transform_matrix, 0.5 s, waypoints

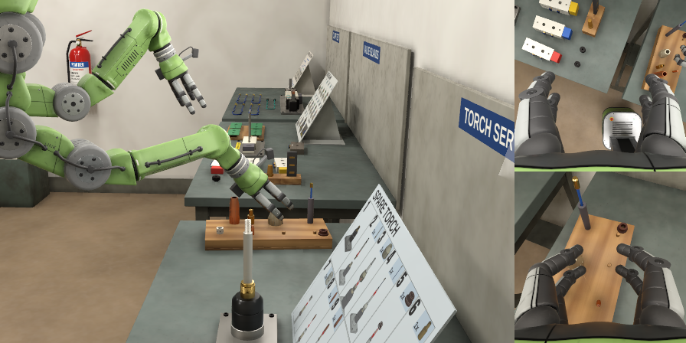R 680 -84 877, 69 5 -72, 6 -100 0, 48, tips 18 -32 146, 18 32 147, -18 32 146, -18 -32 146. L 535 274 1095, 46 0 -89, 0 -100 0, 126, tips 18 74 147, 18 -74 147, -18 -74 147, -18 74 147. Base. Camera 177 -1447 1363, 30 92 -26, 95 -31 1
right matrix: 0.718 0.065 0.693 0.680 0.045 -0.998 0.047 -0.084 0.694 -0.002 -0.720 0.877; gripper: 0.048; thumb: 0.018 -0.032 0.146; index: 0.018 0.032 0.147; middle: -0.018 0.032 0.146; ring: -0.018 -0.032 0.146
left matrix: 0.888 -0.004 0.460 0.535 -0.004 -1.000 0.000 0.274 0.460 -0.002 -0.888 1.095; gripper: 0.126; thumb: 0.018 0.074 0.147; index: 0.018 -0.074 0.147; middle: -0.018 -0.074 0.147; ring: -0.018 0.074 0.147
base: 0.000 0.000 0.000

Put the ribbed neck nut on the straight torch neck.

right matrix: 0.715 0.065 0.696 0.690 0.049 -0.998 0.042 -0.057 0.697 0.004 -0.717 0.879
left matrix: 0.888 -0.004 0.461 0.535 -0.004 -1.000 0.000 0.274 0.461 -0.002 -0.888 1.095
